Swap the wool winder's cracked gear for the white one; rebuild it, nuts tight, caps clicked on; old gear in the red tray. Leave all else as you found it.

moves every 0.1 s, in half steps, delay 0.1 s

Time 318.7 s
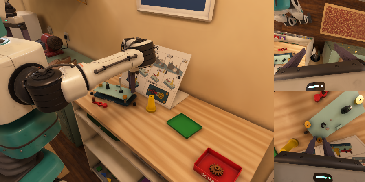C533 R488643468500600500451500587031e502561395 L342586486500600500411500546128e280527443

R500500500500384500500
R500500500500392498469
R500500500500434498500e500496500
R500500500500478500500
hold
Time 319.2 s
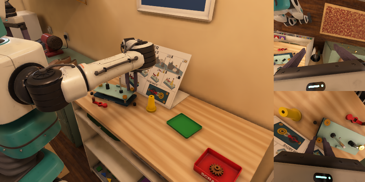C533 R488643468500600500402500522031e502561395 L342586486500600500411500546128e280526444

hold
R500502500500500500500
hold
hold
R500502500500548500500
R500502500500596500500
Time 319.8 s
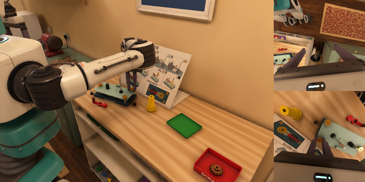C533 R488643468500600500406500534022e502561395 L342586486500600500411500546128e280526444

R500502500500614500500
R500502500500616500500
R500502500500616500500
R500502500500614500500e498490502
R500502500500614500500
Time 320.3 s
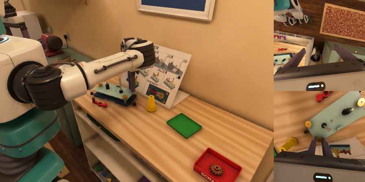C533 R488643468500600500476500597022e502561395 L342586486500600500411500546128e280526444

R500502500500616500500
R500502500500616502500
R500502500500616502500
R500502500500616500500
R500502500500616500500
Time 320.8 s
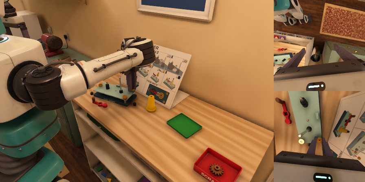C533 R488643468500600500582500558022e502559396 L342586486500600500411500546128e280526444

R500502500500614500500e498490502
R500502500500614500500
R500502500500616500500
R500502500500616500500
R500502500500616500500
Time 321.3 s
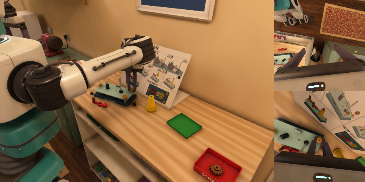C533 R488643468500600500589500454022e501557396 L342586486500600500411500546128e280526444

R500502500500616500500
R500502500500614500500e498490500
R500502500500614500500
R500502500500616500500
R500502500500616500500
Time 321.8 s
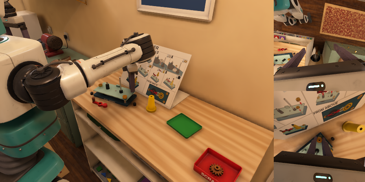C533 R488643468500600500501500400022e501555397 L342586486500600500411500546128e280526444

R500502500500616500500
R500502500500608500510e495488503
R500502500500566500509
R500502500500524500500
hold
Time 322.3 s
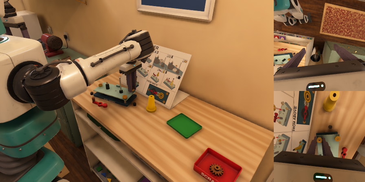C533 R488643468500600500433500426022e500553397 L342586486500600500411500546128e280526444

hold
hold
R500498500500490500500
R500498500500450500500
R500500500500408500500
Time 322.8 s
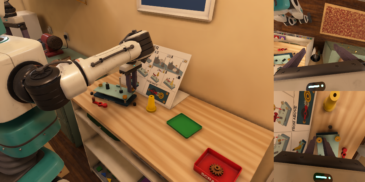C533 R488643468500600500439500421031e500553397 L342586486500600500411500546128e280526444

R500500500500388500500
R500500500500386500500
R500500500500386500500
R500500500500384500500
R502500500500384500500
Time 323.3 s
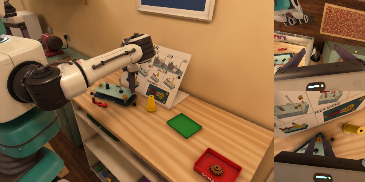C533 R488643468500600500538500407031e501556397 L342586486500600500411500546128e280526444

R500500500500384500500e500502502
R500500500500386500500
R500500502500386500500
R500502500500384502500
R500500500500384502500
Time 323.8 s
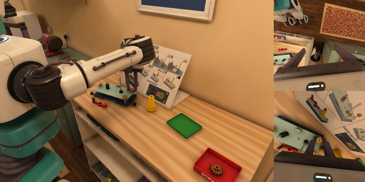C533 R488643468500600500600500502031e501558396 L342586486500600500411500546128e280526444

R500500500500384500500
R500500500500384500500
R500500500500386500500
R502500500500386500500e500498498
R500500500500384500500
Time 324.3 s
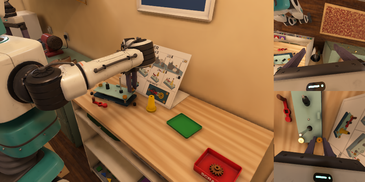C533 R488643468500600500545500589031e502560396 L342586486500600500411500546128e280526444

R498498500500384500500
R500500500500384500500
R500500500500386500500
R500502500500386500500
R500502500500384500500
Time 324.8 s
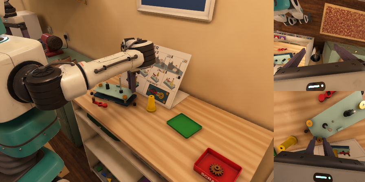C533 R488643468500600500451500587031e502561396 L342586486500600500411500546128e280526444

R500500500500384500500
R500500500500392500469
R500500500500434500500
R500500500500478500500
Re497492504 Le502500500
